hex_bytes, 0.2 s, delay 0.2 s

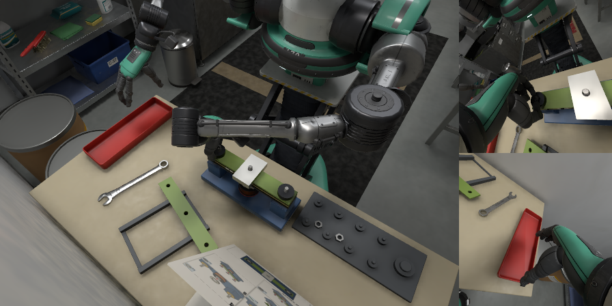R -277 587 669, 1 100 -1, -74 1 -67, 96, tips 15 -12 123, 21 106 124, 4 106 125, -13 107 122, -28 104 102. L -50 589 449, 1 100 -1, -26 0 -97, 6, tips 17 -32 107, 18 -62 108, 6 -43 74, -10 -40 66, -22 -39 60. Base. Camera 1542, -2 80 60, 100 3 0

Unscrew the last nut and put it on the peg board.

8008008008008008000008008008008008008008008008008008008008008008008038157FD8097FC29EFFF80E7CA7E280D82B7E38017FF7F28008007F38087F97F2800800800
